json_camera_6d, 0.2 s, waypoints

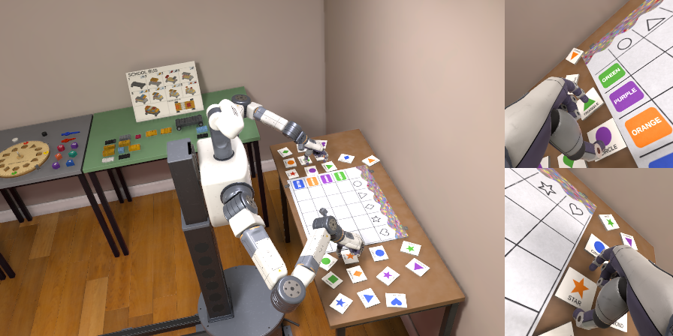R 388 337 1824, 10 77 62, 99 -17 4, 45, tips 12 5 122, 16 88 123, 6 43 74, -10 40 66, -21 39 60. L 308 -29 2224, 11 77 63, -98 17 -5, 46, tips 13 -5 122, 15 -89 123, 6 -43 74, -10 -40 66, -22 -39 60. Base. Camera 1474, -11 -77 -63
{"right": {"position": [0.388, 0.337, 1.824], "rotation": [-0.135, -0.611, 0.780, 0.985, -0.165, 0.040], "gripper": 0.045, "thumb": [0.012, 0.005, 0.122], "index": [0.016, 0.088, 0.123], "middle": [0.006, 0.043, 0.074], "ring": [-0.010, 0.040, 0.066], "little": [-0.021, 0.039, 0.060]}, "left": {"position": [0.308, -0.029, 2.224], "rotation": [0.145, 0.610, -0.779, -0.984, 0.175, -0.047], "gripper": 0.046, "thumb": [0.013, -0.005, 0.122], "index": [0.015, -0.089, 0.123], "middle": [0.006, -0.043, 0.074], "ring": [-0.010, -0.040, 0.066], "little": [-0.022, -0.039, 0.060]}, "base": [0.000, 0.000, 0.000]}

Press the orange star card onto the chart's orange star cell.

{"right": {"position": [0.388, 0.337, 1.824], "rotation": [-0.134, -0.611, 0.780, 0.985, -0.165, 0.040], "gripper": 0.046, "thumb": [0.012, 0.005, 0.122], "index": [0.015, 0.088, 0.123], "middle": [0.006, 0.044, 0.075], "ring": [-0.010, 0.040, 0.066], "little": [-0.021, 0.039, 0.060]}, "left": {"position": [0.296, -0.012, 2.254], "rotation": [0.145, 0.610, -0.779, -0.983, 0.175, -0.046], "gripper": 0.046, "thumb": [0.013, -0.005, 0.122], "index": [0.015, -0.089, 0.123], "middle": [0.006, -0.043, 0.074], "ring": [-0.010, -0.040, 0.066], "little": [-0.021, -0.040, 0.060]}, "base": [0.000, 0.000, 0.000]}
